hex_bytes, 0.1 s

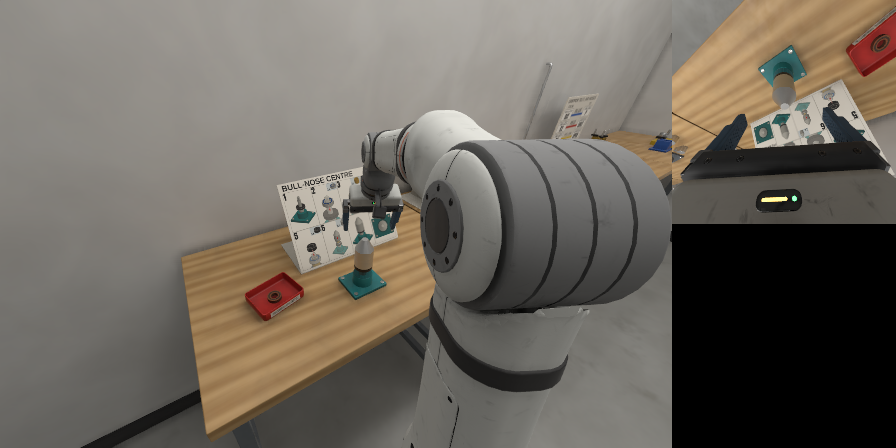R 86 362 578, -2 95 33, -100 0 -5, 110. Camera 609, 0 53 85, 100 0 0

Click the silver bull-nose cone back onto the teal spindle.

done
